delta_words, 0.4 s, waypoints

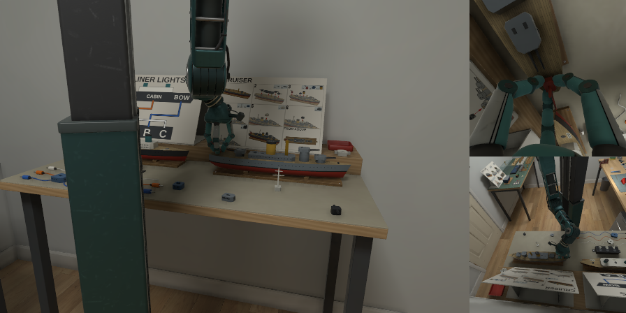R -52 241 1015, 1 100 1, -91 1 -42, 16, tips 0 -15 152, 15 9 152, -14 8 152. Base. Camera 322, 1 26 97, 100 -2 0

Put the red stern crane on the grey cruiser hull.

R left 1 down 2 away 1 tipaway 0 close 15t500513494i484489490m517490491 B500500500
